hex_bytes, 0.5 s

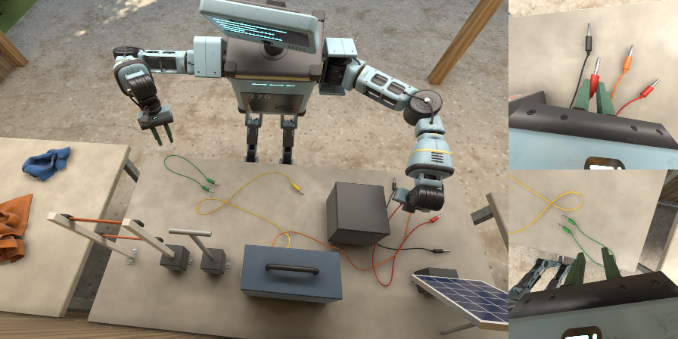R -351 766 579, 11 94 -33, -94 0 -34, 31. L 550 927 395, 19 92 36, 89 0 -45, 14. Base. Camera 997, -2 86 50, 100 2 0

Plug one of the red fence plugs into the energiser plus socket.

800800800800800800B857EA85C6B97907FF905FFF800800800
